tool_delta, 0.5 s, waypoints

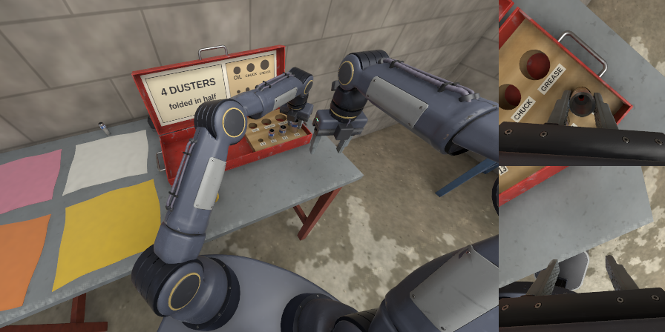R 221 410 380, 0 100 0, 100 0 5, 69. L 185 523 622, 17 95 26, 85 0 -52, 32. Base. Camera 591, 0 79 61, 100 0 0

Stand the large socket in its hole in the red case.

R500500500 L496500510500500500468 B500500500
